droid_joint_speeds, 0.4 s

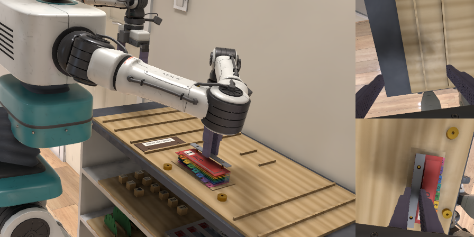R joints 74 60 -73 115 84 -96 -36, 408 -271 871, 0 0 -100, -100 0 0, 17. L joints 101 45 -90 113 -80 94 -112, 410 179 953, 0 0 -100, 0 -100 0, 128. Torso joints 317. Base. Camera -401 -1131 1399, 58 73 -35, 80 -58 11

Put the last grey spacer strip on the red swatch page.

[-0.05, 0.00, -0.02, 0.00, -0.05, 0.05, 0.00, 0.93, 0.00, 0.00, 0.00, 0.00, 0.00, 0.00, 0.00, 0.00, 0.000, 0.000, 0.000, 0.000]
